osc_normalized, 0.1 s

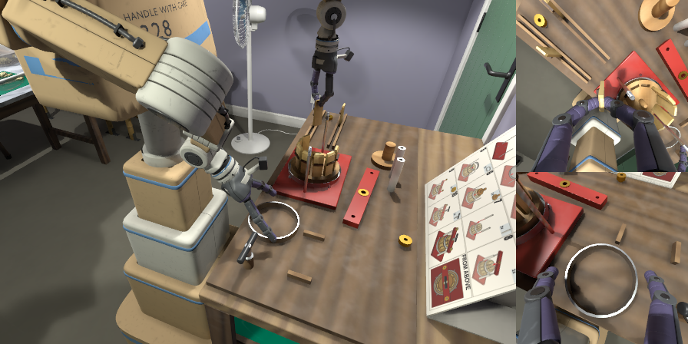R 357 -88 870, 61 20 -77, 32 -95 0, 126, tips 0 -75 146, 0 74 147. L 378 274 1006, 0 1 -100, 69 -72 0, 2, tips 0 9 146, 0 -10 147. Base. Camera 516 -590 1394, -29 74 -61, 93 36 0

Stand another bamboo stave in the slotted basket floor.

[0.000, 0.000, 0.000, 0.000, 0.000, 0.000, -1.00, 0.000, 0.000, 0.000, 0.000, 0.000, 0.000, 0.016, -0.149, -0.006, 0.005, 0.005, -0.173, 1.00, 0.000, 0.000, 0.000, 0.000, 0.000, 0.000, 0.000, 0.000, 0.000]
